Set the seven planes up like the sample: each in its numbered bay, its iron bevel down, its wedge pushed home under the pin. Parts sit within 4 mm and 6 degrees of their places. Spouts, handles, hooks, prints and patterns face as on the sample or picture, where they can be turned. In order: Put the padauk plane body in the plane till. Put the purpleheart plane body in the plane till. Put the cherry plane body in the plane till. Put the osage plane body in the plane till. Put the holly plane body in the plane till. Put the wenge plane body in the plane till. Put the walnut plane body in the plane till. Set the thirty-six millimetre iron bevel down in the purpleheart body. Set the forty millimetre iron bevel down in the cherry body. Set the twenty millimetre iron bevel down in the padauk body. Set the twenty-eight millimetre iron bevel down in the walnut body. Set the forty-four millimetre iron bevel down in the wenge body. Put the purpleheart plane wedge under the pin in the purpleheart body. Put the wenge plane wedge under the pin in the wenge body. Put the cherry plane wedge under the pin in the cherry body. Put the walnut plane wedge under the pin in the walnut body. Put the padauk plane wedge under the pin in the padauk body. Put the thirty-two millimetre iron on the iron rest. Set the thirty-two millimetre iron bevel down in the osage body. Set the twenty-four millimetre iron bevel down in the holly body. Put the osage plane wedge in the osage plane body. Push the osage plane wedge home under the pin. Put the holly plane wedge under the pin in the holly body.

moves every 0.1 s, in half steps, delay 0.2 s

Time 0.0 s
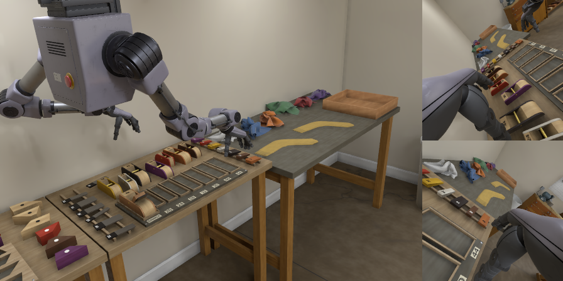C522 R515677645500600500573500568096t515488623i526605624m505606625r484606622l460602603e466609554 L393651651500600500427500432096t515512623i526395624m505394625r484394622l460398603e302592598

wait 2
Lr501511501l500502501
Lr504542494l505524507
Lr505563467l511553495
Lr503550447l512560467
Lr501522458l507538454
Lr500504480l501510466
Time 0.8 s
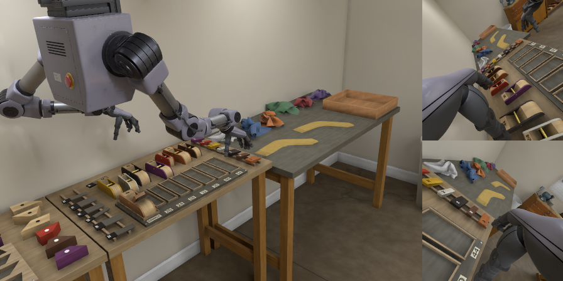C522 R515677645500600500573500568096t515488623i526605624m505606625r484606622l460602603e466609554 L393651651500600500427500432096t515512623i526395624m505394625r489450602l469440606e302592598

Lr500501493l499498485
Lr500499495l500499494
L507506510501500499500t500497501i500503501m500504500r500499496
L519512526503500497500t500493501i499507501m500507500
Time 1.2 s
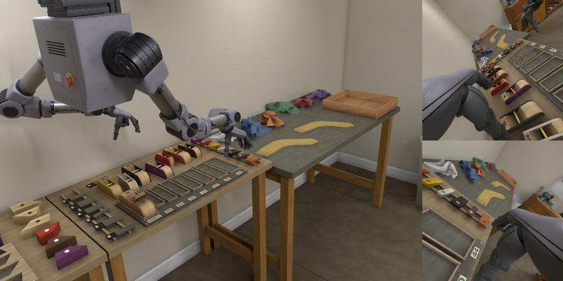C522 R515677645500600500573500568096t515488623i526605624m505606625r484606622l460602603e466609554 L393651651500600500427500432096t515512623i526395624m505394625r489461570l473462563e302592598

L534526543506500495500t500490501i499510501m500510500l500500499
L543544556507500493500t500489501i499510500m500511500
L547556560507500490500t500490500i499510500m500511500
L545558561507500490500t500489500i499510500m500511500
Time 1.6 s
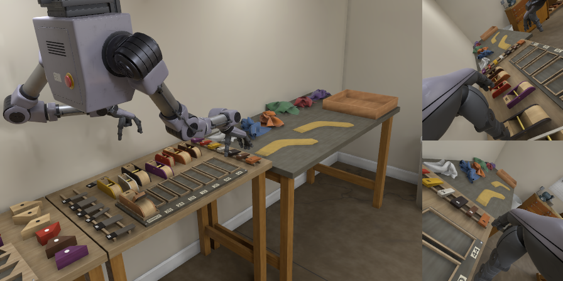C522 R515677645500600500573500568096t515488623i526605624m505606625r484606622l460602603e466609554 L398655658503600503427504432085t515504624i525404626m505403625r489460566l473463560e313605595

L544558560509500492500t500489500i499510500m500511500
L547560560509500492500t500489500i499510500m500511500
L546560559509500492500t499500500i500501500m500501500
L545562561509500492500t501485498i500506499m500507498r500500499l500500499
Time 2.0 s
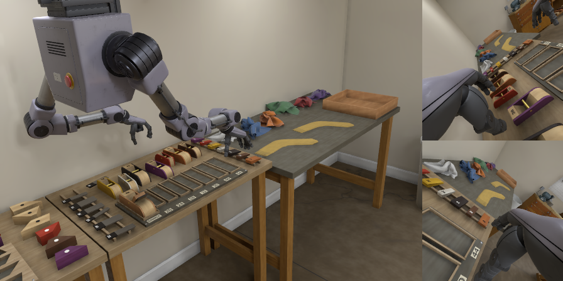C522 R515677645500600500573500568096t515488623i526605624m505606625r484606622l460602603e466609554 L408668672510599508427513432059t515490625i524417626m505417625r489460566l473462560e330617595

L544560560509500492500t500501500i500502500m500502500r500499500l500500499
L543558558509500492500t500498500i500505500m500505500r500500501l500500501
L535550550507500493500t500498500i500502500m500500501r500500501l500500501
L525534536507500496500t501476495i499511498m500509498r500500498l500500499
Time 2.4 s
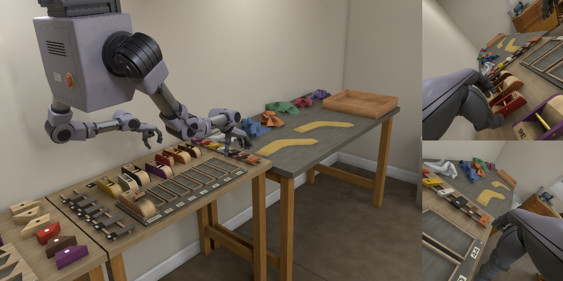C522 R515677645500600500573500568096t515488623i526605624m505606625r484606622l460602603e466609554 L418680683515598513428520434044t515481624i523422625m505423624r489460566l473462559e343622599

L513520523t500499500i500501500m500501500r500500499l500500499
L505508509501498499500t500505501
Lr500500501l500500501
L499500499500500500500
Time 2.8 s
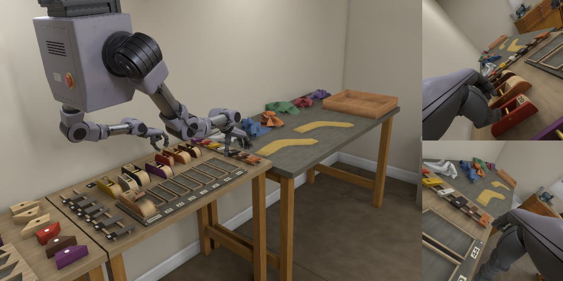C522 R515677645500600500573500568096t515488623i526605624m505606625r484606622l460602603e466609554 L424688692519597517429525435027t516471622i523429625m505428624r489460565l473462559e354624604

L500500500
hold
L500514500
L500534500
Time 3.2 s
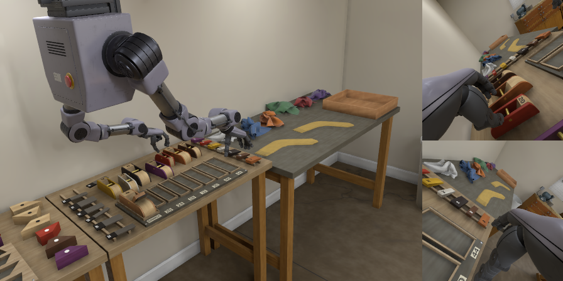C522 R515677645500600500573500568096t515488623i526605624m505606625r484606622l460602603e466609554 L424688692519597517429526434042t515482625i523425625m505425625r489460566l473462560e354624604

L500544500500502500500
L500540500
L499534501
L500530500
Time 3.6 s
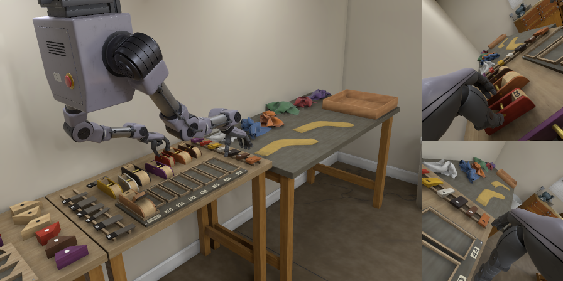C522 R515677645500600500573500568096t515488623i526605624m505606625r484606622l460602603e466609554 L424695692519597517428526435042t515482625i523425625m505425625r489460566l473462560e357624605

L500520500
hold
hold
Lt500498500i500501500
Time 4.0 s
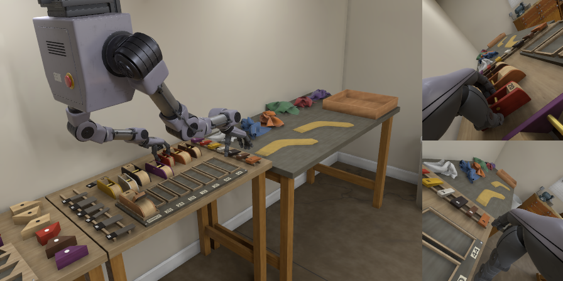C522 R515677645500600500573500568096t515488623i526605624m505606625r484606622l460602603e466609554 L424701692519597517428526435042t515482625i523425625m505425625r489460566l473462560e360624607

Lt500495500i500504500m500503500
Lt500494500i500505500m500504500
Lt500495500i499505500m500504500
Lt500495500i500501500m500504500
Lt500500499m500505500
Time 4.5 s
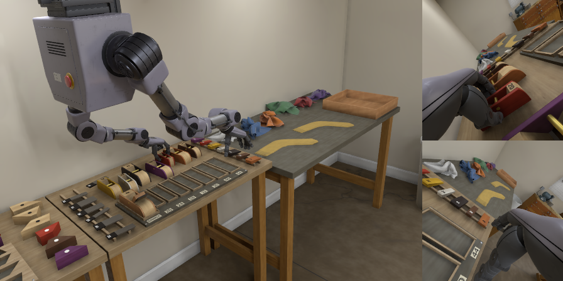C522 R515677645500600500573500568096t515488623i526605624m505606625r484606622l460602603e466609554 L424701692519597517428526435034t515477625i523428626m505428625r489460566l473462560e360624607

Lt501488497i499507498m500505498l500500499
Lt503468488i499518495m500514494r500500497l500500498
Lt506451476i498526491m500522490l500500497
Lt507449472i498527490m500524489r500500497
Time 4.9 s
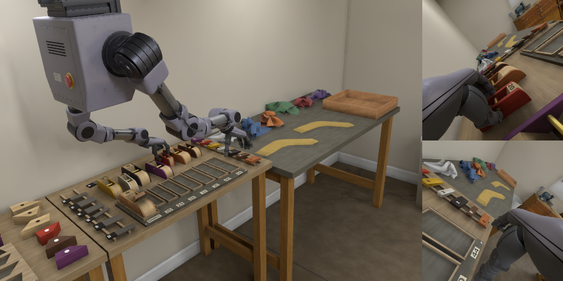C522 R515677645500600500573500568096t515488623i526605624m505606625r484606622l460602603e466609554 L424701692519597517428526435031t515476624i523430625m505430625r489460566l473462559e360624607

L501500501i498528490r500500497l500500498
Ll500500498
Lm500525489r500500497l500500498
Lr500499497l500500498
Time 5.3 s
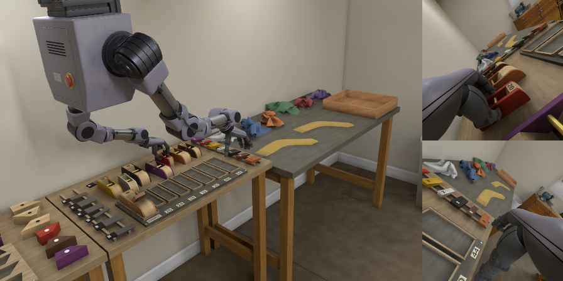C522 R515677645500600500573500568096t515488623i526605624m505606625r484606622l460602603e466609554 L424701692519597517428526435028t514473624i523430625m505430624r489460562l473462556e360624607

R504488499500504503500 L499490499
R509472498498510507500 L499472499r500499497l500499498
R511462498500514508500 L501448501
R510462499500514508500 L501430501
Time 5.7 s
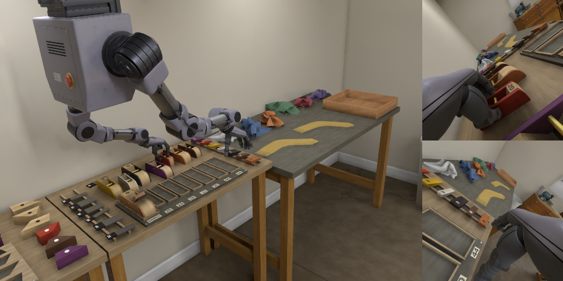C522 R515676645499600500574501568096t515488623i526605624m505606625r484606622l460602603e466609554 L424700692519597517428526435028t514473624i523430625m505430625r488459558l473462554e360624606

R506474497498510507500 L500416500t509451472r500499499l500499498
L500410500
L500408500
L500408500
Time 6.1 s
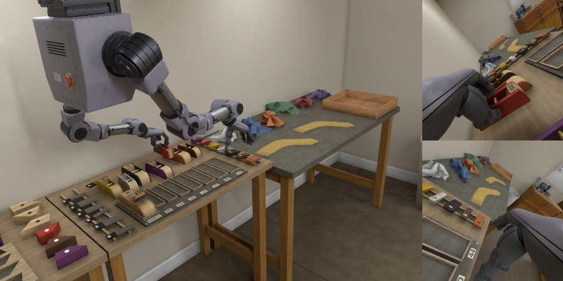C522 R517669644493600500580506560096t515488623i526605624m505606625r484606622l460602603e467608555 L424685692519597517428526435028t514473624i522430625m505430625r488458556l473461552e353623604

R501500501 L500426500
L501444501
L500468500
hold
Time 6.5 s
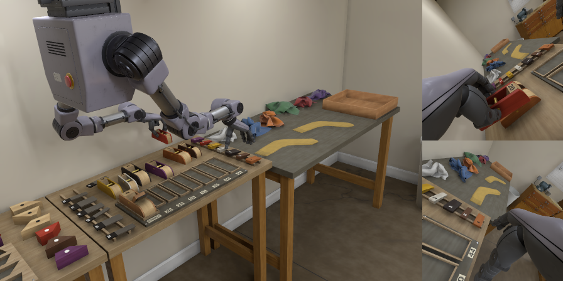C522 R517669644493600499580506560096t515488623i526605624m505606625r484606622l460602603e467608555 L424666692519597517429526435028t514473624i522430625m505430625r488458556l472461551e346621606

hold
hold
hold
B501498501
B505494505
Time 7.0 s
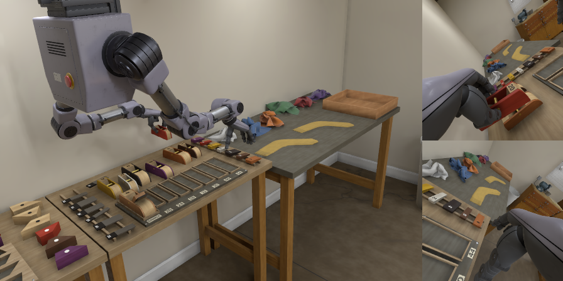C522 R517669644493600499580506560096t515488623i526605624m505606625r484606622l460602603e467608555 L424662692519597517428526435028t514473624i522430625m505430625r488458556l472461551e344621607

B511488509
B517482514
B522476518
B527471522
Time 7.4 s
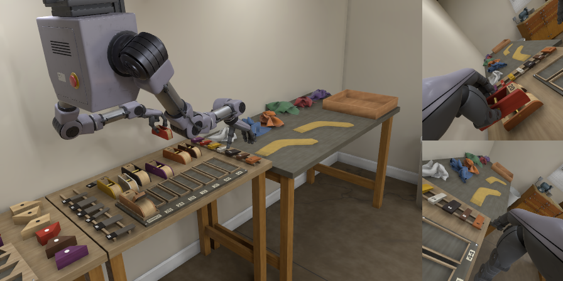C522 R520669646493600499579506562096t515488623i526605624m505606625r484606622l460602603e470608556 L426662692519597518430526434028t514473624i522430625m505430625r488458556l472461551e347620606

Lt510451472i498528489l500499500 B531466526
B535462530
B539458533
B542455535
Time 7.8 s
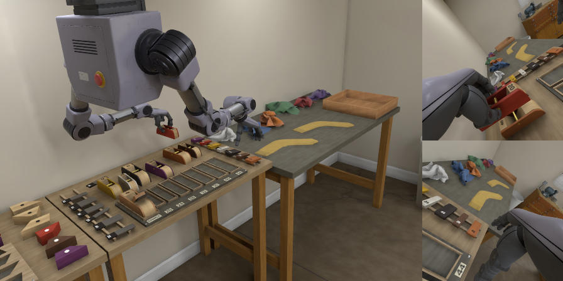C522 R530669653493600499574506567096t515488623i526605624m505606625r484606622l460602603e486608559 L433662692517597519435526429028t515473624i523430625m505431625r488458556l472460551e359620601

B545453537
B546451538
B547450539
B547450539
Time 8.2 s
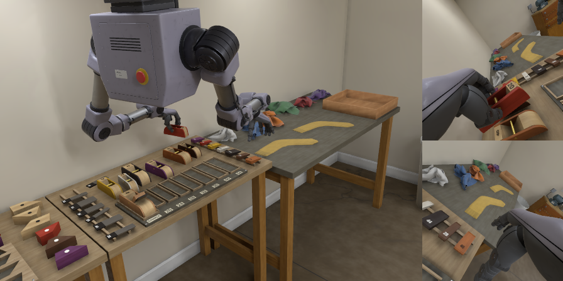C522 R544669666493600498566506575096t515488623i526605624m505606625r484606622l460602603e510608567 L444663694515597521443526422028t517474624i523430625m505432624r488458556l472460551e380620595

B548450540
B548450540
B546452538
B543455535
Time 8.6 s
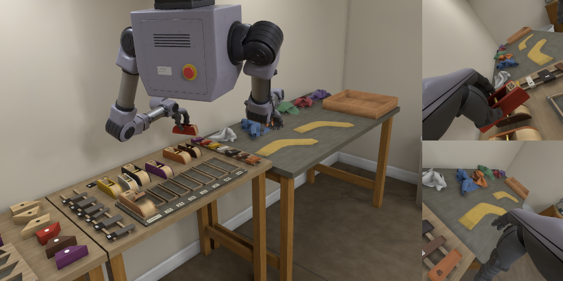C522 R560669683494600497555506583096t515488623i526605624m505606625r484606622l460602603e543608582 L457662697512597523454526415028t517474624i523430625m505432624r488458556l472460551e410620590

B540457534
B537460531
B532465527
B529469524
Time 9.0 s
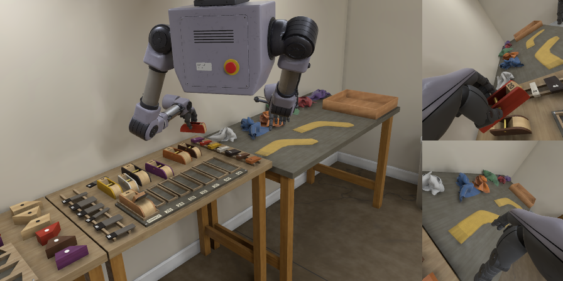C522 R571669698494600496546506588096t515488623i526605624m505606625r484606622l460602603e564608596 L466662701510597524463526411028t517474624i523430625m505432624r488458556l472460551e430620590

B524474521
Lt506450472m500523489 B519479516
B514484512
B509490507
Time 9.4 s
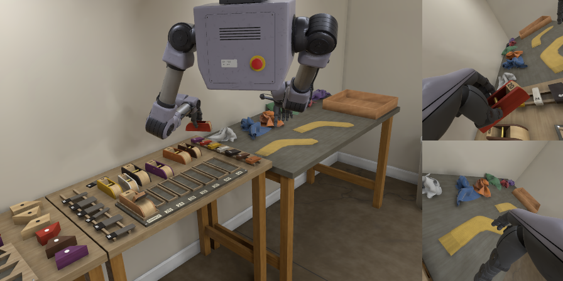C522 R576669707494600496540506591096t515488623i526605624m505606625r484606622l460602603e576608605 L472662704508597524469526408028t517474624i523430625m505432624r488458556l472460551e443620591

hold
hold
hold
hold
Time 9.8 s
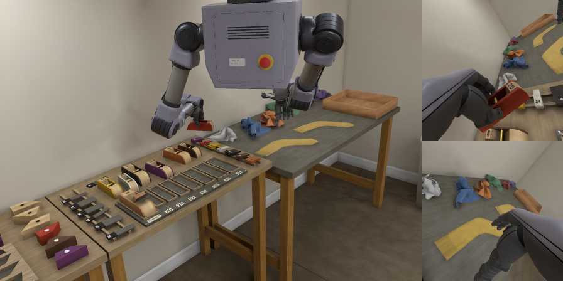C522 R577669710494600496539506592096t515488623i526605624m505606625r484606622l460602603e578608607 L473662705508597525470526408028t516474624i522430625m505431624r488458556l472460551e446621591

hold
hold
L493496487500490500500
L486494470500478500500
L481500455499470499500
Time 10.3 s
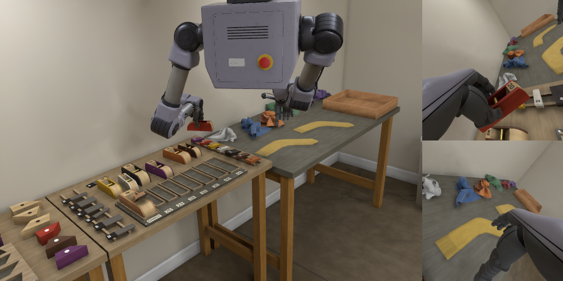C522 R577669709494600496539506592096t515488623i526605624m505606625r484606622l460602603e578608607 L473662704508597525471526408028t516474624i522430625m505431624r488458556l472460551e446621591

L477506448499464499500t506451472
L477508445500462500500
L476508444500462500500
L476510444499462499500
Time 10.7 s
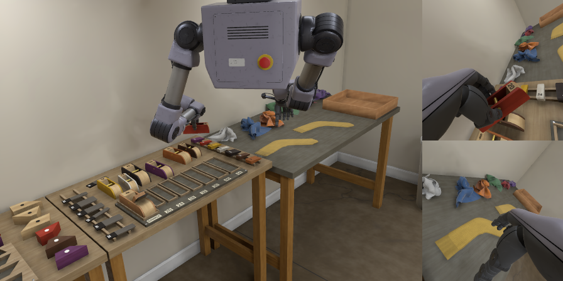C522 R577669709494600496539506592096t515488623i526605624m505606625r484606622l460602603e578608607 L468663694502597525494525403028t516474624i522431625m505431624r488458556l472460551e447621581

L475510447500462497500
L474510445501462499500
L474512445500462500500
L474512445499462499500
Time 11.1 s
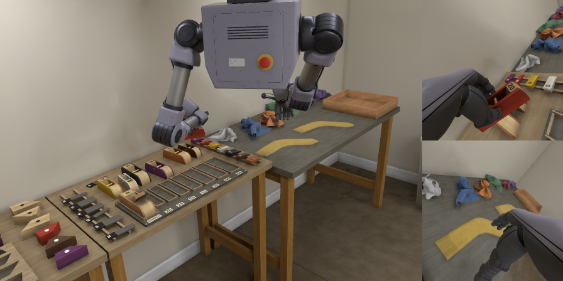C522 R577669709494600496539506592096t515488623i526605624m505606625r484606622l460602603e578608607 L461665680495597525526525407028t515474624i522431625m505431624r488458556l472460551e451620566

L475512447499462499500
L474514445500462500500
L475514447500462500500
L474514445500460500500
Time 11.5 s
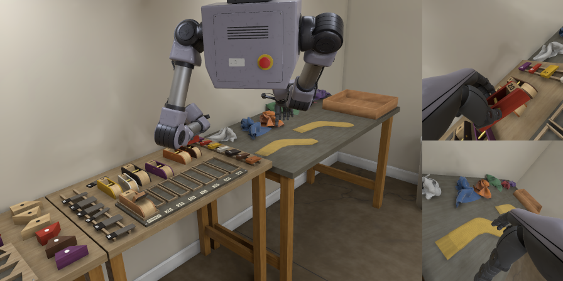C522 R577669709494600496539506592096t515488623i526605624m505606625r484606622l460602603e578608607 L456667670490597523549525416028t515474624i522431625m505431624r488458556l472460551e454619560

L475512447500462500500
L475514447499462499500
L474514448500462497500
L474514448501462499500
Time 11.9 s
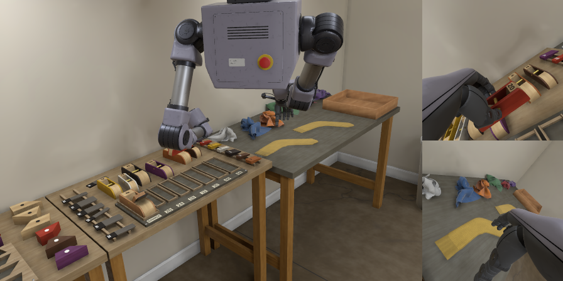C522 R577669709494600496539506592096t515488623i526605624m505606625r484606622l460602603e578608607 L450670658485597519571524434028t515474624i522431625m505431624r488458556l472460551e458618553

L475514447500462500500
L475514447500462500500
L474514445500462500500
L474514445500462500500
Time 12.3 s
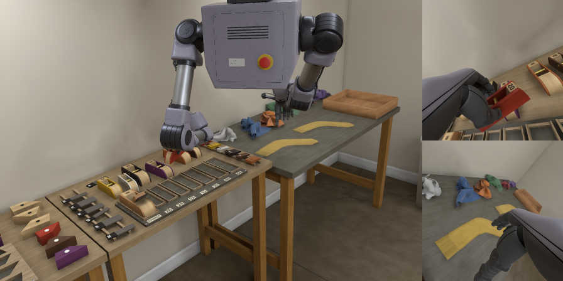C522 R577669709494600496539506592096t515488623i526605624m505606625r484606622l460602603e578608607 L444673646481597515588524458028t515474624i522431625m505431624r488458556l472460551e460617549

L475514449500462500500
L475516449500462500500
L474516448500462500500
L474516448500462500500
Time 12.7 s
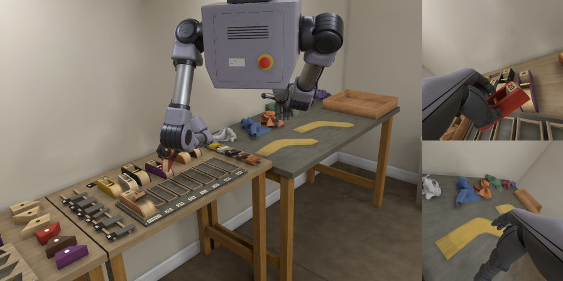C522 R577669709494600496539506592096t515488623i526605624m505606625r484606622l460602603e578608607 L438677634478597510596524485028t515474624i522431625m505431624r488458556l472460551e460616547

L474516448501462499500
L474516448501462499500
L474516448500462500500
L474518448500460500500
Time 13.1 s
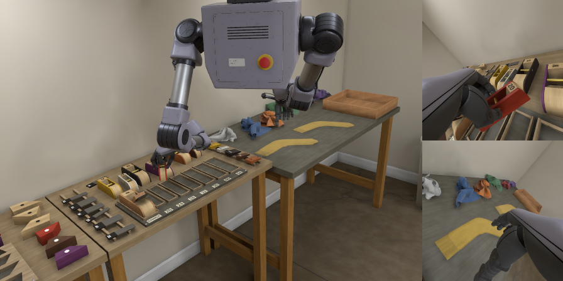C522 R577669709494600496539506592096t515488623i526605624m505606625r484606622l460602603e578608607 L433681622476597504596523514028t515474624i522431625m505431624r488458556l472460551e458615547

L474518448500462500500
L474518448500462500500
L475520449500462500500
L475522449500462500500
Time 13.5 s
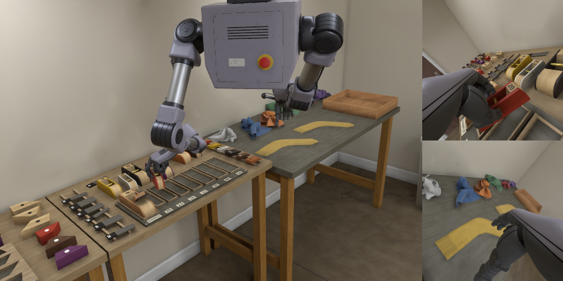C522 R577669709494600496539506592096t515488623i526605624m505606625r484606622l460602603e578608607 L426685608476597497587522544028t515474624i522431625m505431624r488458556l472460551e452613547

L477522454500466500500
L482518465500474500500
L490512480500482500500
L496506493
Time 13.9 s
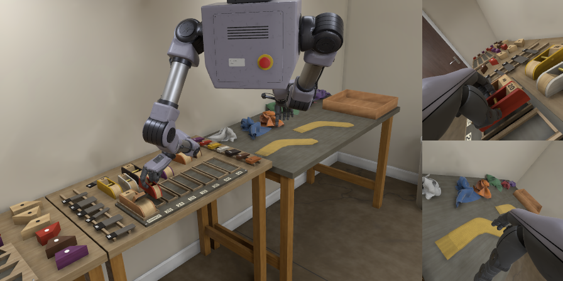C522 R577669709494600496539506592096t515488623i526605624m505606625r484606622l460602603e578608607 L421690599477597492574522564028t515474624i522431625m505431624r488458556l472460551e447611548

hold
hold
L501506501503504500500
L503512500506506500500
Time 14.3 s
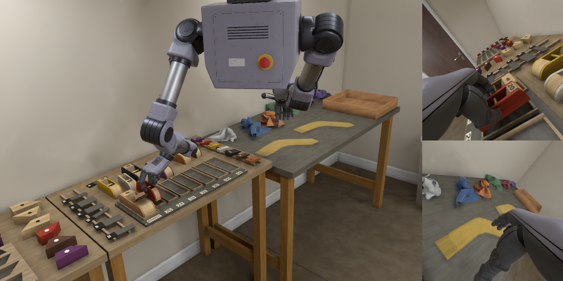C522 R577669709494600496539506592096t515488623i526605624m505606625r484606622l460602603e578608607 L421691597478597491570522568028t515474624i522431625m505431624r488458556l472460551e445611548

L503518497
L503518497
L504514496
L507510493499500499500
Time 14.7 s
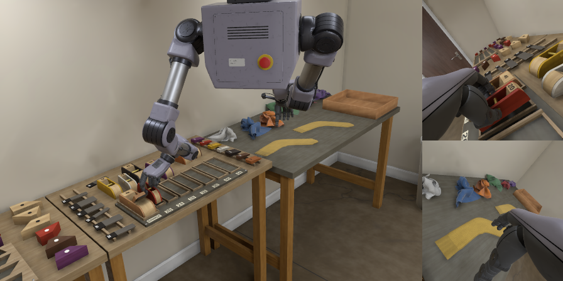C522 R577669709494600496539506592096t515488623i526605624m505606625r484606622l460602603e578608607 L421694597478597494572521566028t515474624i522431625m505431624r488458556l472460551e447611548

L504508496496500496500
L499508501493500493500
L496508504492500491500
L496508504493500493500
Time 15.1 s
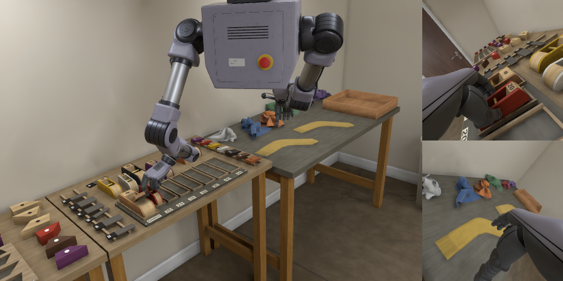C522 R577669709494600496539506592096t515488623i526605624m505606625r484606622l460602603e578608607 L422696596480598492572520566028t515474624i522431625m505431624r488458556l472460551e448612548

L497504503496500496500
hold
hold
Lt504472490i499515496m500513495
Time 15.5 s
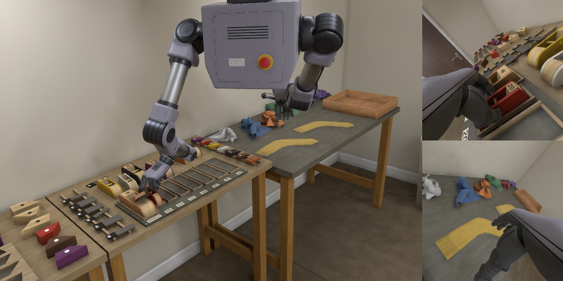C522 R577669709494600496539506592096t515488623i526605624m505606625r484606622l460602603e578608607 L421698597484598488573520565028t515474624i522431625m505431624r488458556l472460551e446612551

Lt500501500i500501500m500501500
Li500499500m500499500
hold
Lt500499500i500499500m500499500
Lt500499500i500499500m500499500
Lt500503499i500495500m500495500
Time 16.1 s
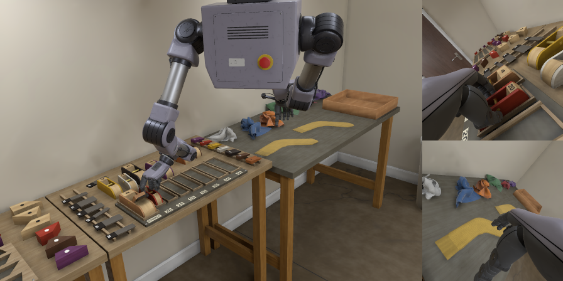C522 R577669709494600496539506592096t515488623i526605624m505606625r484606622l460602603e578608607 L421698597484598488573520565033t515477624i523429625m505430625r488458556l472460551e446612551

Lt500507499i501494500m500492500r500502505l500501504
Lt500506500i500496500m500491501r500503506l501503505
Lt500502501i500499500m500492501r500502508l501502506
L499490499t500499501i500501500m500493501l500501504
L499470499i500502500m500494501r500500504l500500503
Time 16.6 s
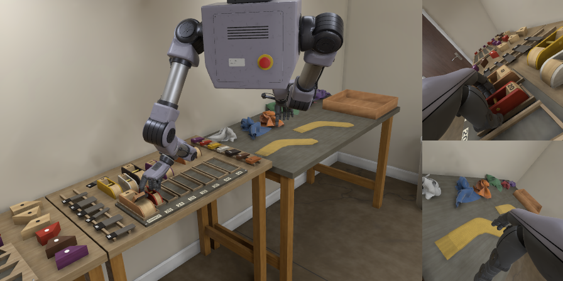C522 R577669709494600496539506592096t515488623i526605624m505606625r484606622l460602603e578608607 L422698597484598488573520565044t515483624i523423625m505425625r489460561l473462555e446613551

L503462497500508500500t500498500i500502500m500499500l500500502
L512472492500520500500m500504500
L522484491500528497500t500505500i500495500m500499500
L527490500500534497500t500509500i501491500m500494500
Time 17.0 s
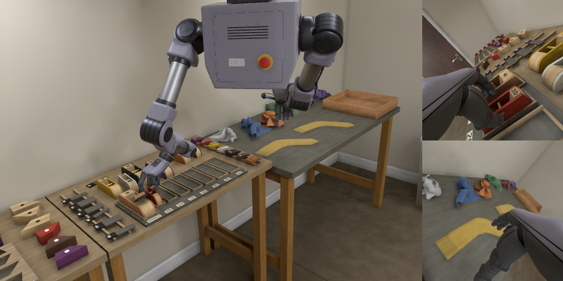C522 R577669710494600496539506592096t515488623i526605624m505606625r484606622l460602603e578608607 L422692597484598488575520563045t515481625i523425625m505419626r489460566l473462559e444610548

L528490510503538497500t500510500i501490500m500492500
L526492517503538497500m500496500
L520492522501538499500
L519494526501538499500m500501500
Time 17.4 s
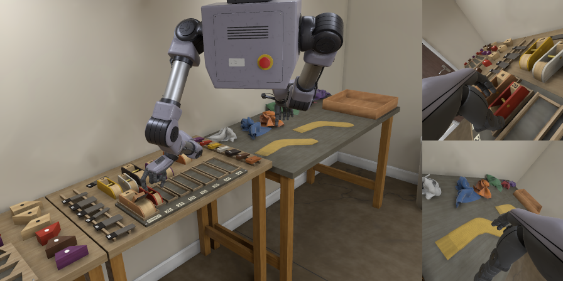C522 R577669709494600496539506592096t515488623i526605624m505606625r484606622l460602603e578608607 L427689597483598493588518543058t515488625i524417625m505415626r489460566l473462559e451608540

L517496528500538497500
L514496528500536497500
L513496529502536496500
L511498530502538496500
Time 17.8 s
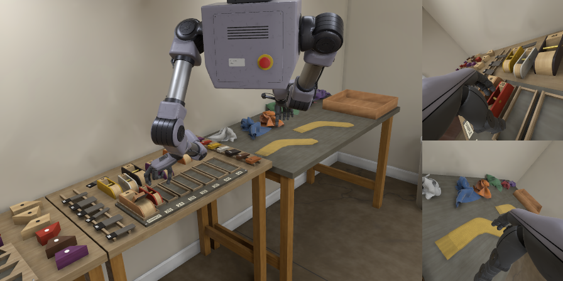C522 R577669709494600496539506592096t515488623i526605624m505606625r484606622l460602603e578608607 L431688603484599498597517515062t515492625i524415625m505414626r489460566l473462559e456607536

L509498530500538497500
L507498531500538497500
L506498533500538497500
L504498531500536497500
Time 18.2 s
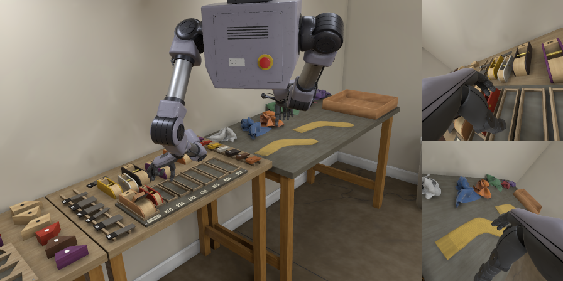C522 R577669709494600496539506592096t515488623i526605624m505606625r484606622l460602603e578608607 L434687610486599502598514487062t515492625i524415625m505415626r489460566l473462559e455605534

L503498533500538497500
L503498533500538497500
L501498531500536497500
L501498531500536497500
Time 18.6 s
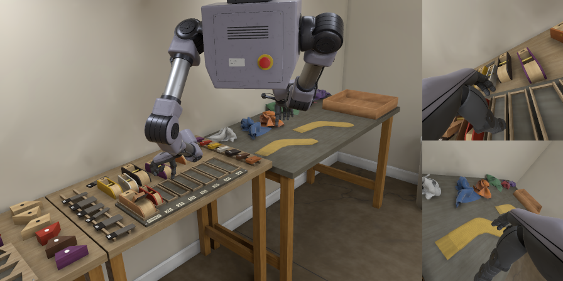C522 R577669709494600496539506592096t515488623i526605624m505606625r484606622l460602603e578608607 L435687617489599505591512459062t515492625i524415625m505415626r489460566l473462559e451603534

L500498533499538499500
L499500534499538499500
L499500534499538499500
L497500532497538497500
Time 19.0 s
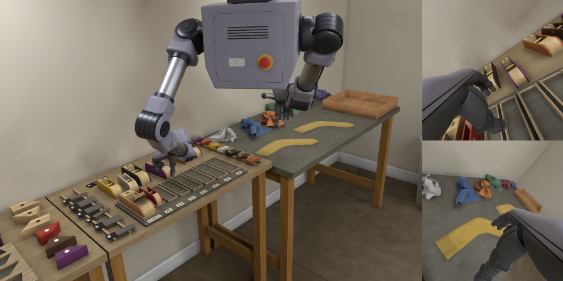C522 R577669709494600496539506592096t515488623i526605624m505606625r484606622l460602603e578608607 L436687625493599507573510433062t515492625i524415625m505415626r489460566l473462559e441600536

L494500532497536497500
L493500534499538499500
L494500535499538499500
L494500532499536499500
